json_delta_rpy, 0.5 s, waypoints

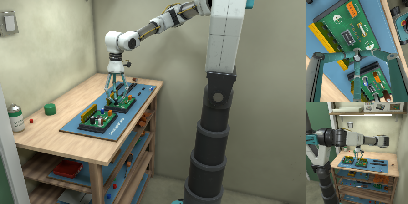R 477 -189 57, 1 6 -100, -52 85 4, 13, tips 0 -11 197, 12 7 198, -12 8 198. Base. Camera 17 828 567, 23 -88 -42, -96 -27 3

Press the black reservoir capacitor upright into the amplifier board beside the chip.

{"arm": {"position": {"x": -1.1, "y": -0.7, "z": -1.2}, "rotation": {"roll": -0.1, "pitch": 0.5, "yaw": 0.0}, "grip": 0.27, "thumb": {"thumb_x": 0.0, "thumb_y": 31.2, "thumb_z": -14.3}, "index": {"index_x": -42.1, "index_y": -24.2, "index_z": -24.7}, "middle": {"middle_x": 42.8, "middle_y": -25.5, "middle_z": -24.8}}}
